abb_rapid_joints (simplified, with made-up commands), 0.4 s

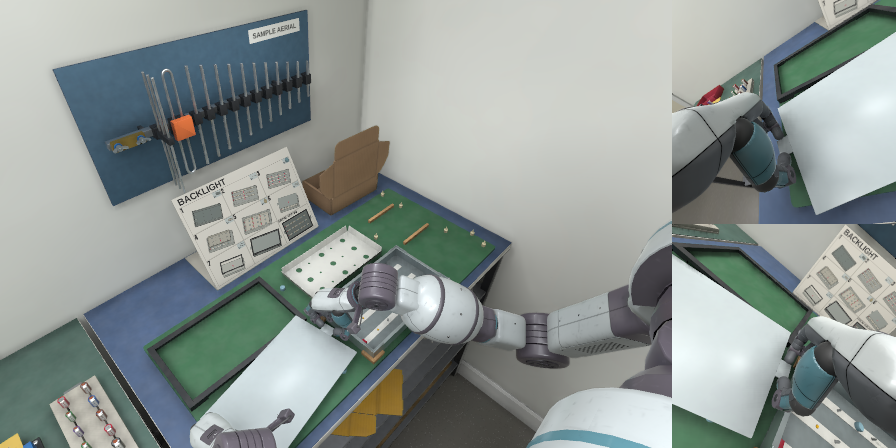R joints 29 14 -36 112 6 -85 29, 607 5 877, 0 0 -100, 98 19 0, 15, tips 24 33 133, 26 82 135, 9 54 89. L joints 7 51 -11 122 24 -71 44, 542 368 877, 0 -1 -100, -99 -17 0, 14, tips 24 -33 133, 26 -81 135, 8 -54 90. Torso joints 550. Base. Camera 162 448 1783, 52 -54 -65, -71 -70 1
T_ROB_R: MoveAbsJ [29.3,14.4,-35.8,112.2,5.8,-85.2,29.4], v10, fine, tool0;
T_ROB_R: g_MoveTo 14.7;
T_ROB_R: Set_thumb [24.4,32.6,132.8];
T_ROB_R: Set_index [25.8,81.6,135.0];
T_ROB_R: Set_middle [8.9,53.6,89.5];
T_ROB_L: MoveAbsJ [7.5,50.8,-11.4,122.1,24.3,-71.0,43.9], v10, fine, tool0;
T_ROB_L: g_MoveTo 14.4;
T_ROB_L: Set_thumb [24.3,-32.5,132.9];
T_ROB_L: Set_index [25.9,-80.9,134.7];
T_ROB_L: Set_middle [8.4,-53.8,89.7];
Set_torso [550.4];
Set_base [0.0,0.0,0.0];

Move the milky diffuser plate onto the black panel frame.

T_ROB_R: MoveAbsJ [30.4,14.1,-35.3,113.7,6.5,-87.8,29.1], v60, fine, tool0;
T_ROB_R: g_MoveTo 0.0;
T_ROB_R: Set_thumb [24.4,35.6,132.0];
T_ROB_R: Set_index [26.8,77.5,133.9];
T_ROB_R: Set_middle [8.9,54.0,83.0];
T_ROB_L: MoveAbsJ [8.2,51.7,-10.5,123.8,25.9,-73.1,44.1], v60, fine, tool0;
T_ROB_L: g_MoveTo 0.0;
T_ROB_L: Set_thumb [24.3,-36.0,132.0];
T_ROB_L: Set_index [26.9,-76.9,133.9];
T_ROB_L: Set_middle [8.4,-54.2,83.2];
Set_base [0.0,-0.1,0.0];
